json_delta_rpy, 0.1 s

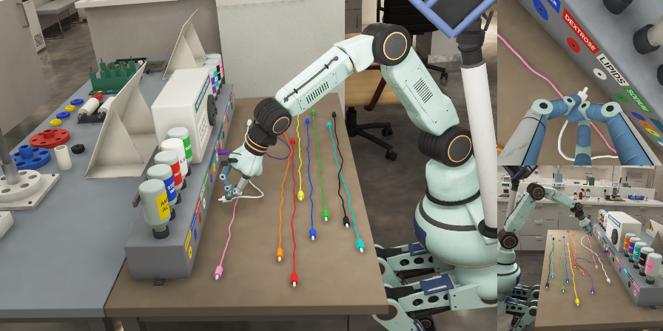R 606 209 75, 53 5 -85, 26 -96 10, 5, tips 0 -7 145, -11 -6 126, -6 12 149. Base. Camera 403 1345 767, 11 -88 -47, -99 -8 -9

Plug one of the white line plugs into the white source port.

{"arm": {"position": {"x": 8.1, "y": -0.8, "z": -3.5}, "rotation": {"roll": 0.3, "pitch": -0.7, "yaw": -1.8}, "grip": 0.00}}
